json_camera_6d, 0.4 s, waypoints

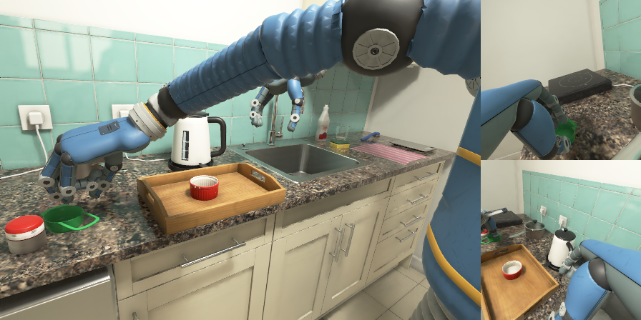R 116 -134 928, -21 98 2, -90 -20 39, 106, tips 26 9 198, 37 141 200, 7 141 200, -22 142 194. L -377 71 624, -41 82 40, 75 6 66, 32, tips 26 -46 198, 41 -103 200, 11 -103 199, -18 -65 106. Camera 380, 7 -94 -32
{"right": {"position": [0.116, -0.134, 0.928], "rotation": [-0.388, -0.071, -0.919, -0.896, -0.203, 0.394], "gripper": 0.106, "thumb": [0.026, 0.009, 0.198], "index": [0.037, 0.141, 0.200], "middle": [0.007, 0.141, 0.200], "ring": [-0.022, 0.142, 0.194]}, "left": {"position": [-0.377, 0.071, 0.624], "rotation": [-0.515, -0.570, 0.640, 0.753, 0.055, 0.656], "gripper": 0.032, "thumb": [0.026, -0.046, 0.198], "index": [0.041, -0.103, 0.200], "middle": [0.011, -0.103, 0.199], "ring": [-0.018, -0.065, 0.106]}}

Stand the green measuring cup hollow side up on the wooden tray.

{"right": {"position": [0.116, -0.134, 0.928], "rotation": [-0.388, -0.072, -0.919, -0.896, -0.202, 0.394], "gripper": 0.106, "thumb": [0.026, 0.009, 0.198], "index": [0.037, 0.141, 0.200], "middle": [0.007, 0.141, 0.200], "ring": [-0.022, 0.142, 0.194]}, "left": {"position": [-0.383, 0.123, 0.643], "rotation": [-0.519, -0.576, 0.631, 0.745, 0.056, 0.665], "gripper": 0.032, "thumb": [0.026, -0.046, 0.198], "index": [0.041, -0.103, 0.200], "middle": [0.011, -0.103, 0.200], "ring": [-0.018, -0.065, 0.107]}}
